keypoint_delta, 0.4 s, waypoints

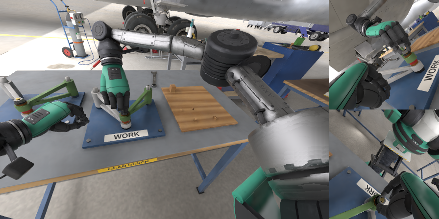R -107 279 325, 0 100 0, 37 0 -93, 7, tips 14 32 125, 15 63 126, 7 43 74, -10 41 66, -22 39 59. L -233 317 284, 23 80 55, -31 60 -74, 0, tips 15 -41 123, 21 -51 125, 4 -50 125, -12 -51 122, -27 -53 110. Base. Head -31 30. Camera 372, 7 64 77, 99 -11 0

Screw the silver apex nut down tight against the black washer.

R500501498522499493483499508t503516494i503481494m500500497r500500496l501501497 L500500500t501497499i500502499m500500500r500500500l500500500 B500500500
